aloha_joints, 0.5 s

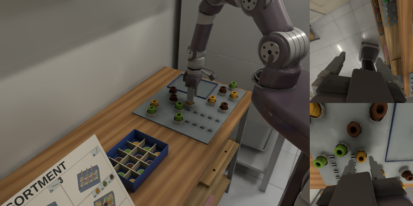R joints 82 43 37 87 0 13 -34, 109 -554 65, 0 0 -100, -74 -67 0, 46. L joints 7 24 10 110 0 35 -7, 425 230 267, 0 0 -100, 0 -100 0, 94. Torso joints 811. Base. Camera 682 311 727, -34 -76 -56, -91 40 0
[0.116, 0.418, 0.178, 1.927, -0.001, 0.619, -0.115, 1.00, 1.438, 0.750, 0.640, 1.519, 0.001, 0.229, -0.599, 0.49, 0.811, 0.000, 0.000, 0.000]

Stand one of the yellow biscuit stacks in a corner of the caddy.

[0.116, 0.418, 0.178, 1.927, -0.002, 0.619, -0.115, 1.00, 1.439, 0.788, 0.649, 1.494, 0.010, 0.200, -0.617, 0.49, 0.811, 0.000, 0.000, 0.000]
